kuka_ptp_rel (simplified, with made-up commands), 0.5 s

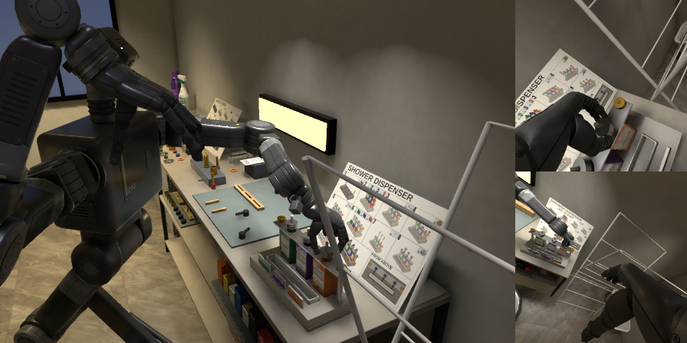R joints 110 67 -40 102 -75 116 -162, 322 -344 548, 0 0 -100, 89 45 0, 96, tips 15 -12 123, 21 106 124, 4 106 125, -13 107 122, -28 104 102. L joints 85 17 -91 85 46 -80 82, 574 29 165, 0 0 -100, -99 -16 -1, 32, tips 15 -22 125, 24 -67 126, 6 -69 125, -10 -40 66, -21 -39 59. Torso joints 301. Base. Camera 596 -845 736, -21 90 -37, 98 22 -2

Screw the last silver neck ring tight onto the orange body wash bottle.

L: GRIP(12.4)
L: SET_thumb({thumb_x 3.3, thumb_y -36.9, thumb_z -14.5})
L: SET_index({index_x -3.0, index_y 17.3, index_z -6.1})
L: SET_middle({middle_x -0.5, middle_y 19.7, middle_z -7.7})
L: SET_ring({ring_x 0.1, ring_y 0.1, ring_z -5.3})
L: SET_little({little_x 0.3, little_y -0.1, little_z -3.1})
